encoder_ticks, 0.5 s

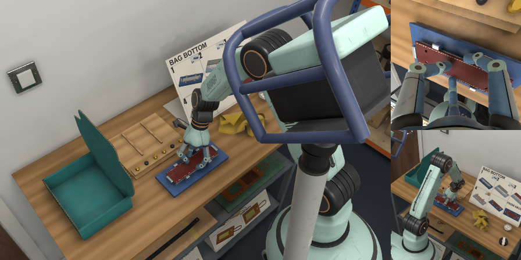R joints 0 29 114 31 37 81, 414 79 43, -7 31 -95, -31 -91 -28, 39, tips 0 -17 141, 30 8 144, -34 10 146. Torso joints 282. Base. Camera -162 612 1095, 48 -46 -75, -69 -73 0
2047,2381,3348,2402,2470,2969,39,0,-17,141,30,8,144,-34,10,146,282,0,0,2048

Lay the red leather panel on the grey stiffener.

2048,2379,3350,2402,2470,2968,81,0,-48,146,46,21,147,-46,22,146,281,0,0,2048
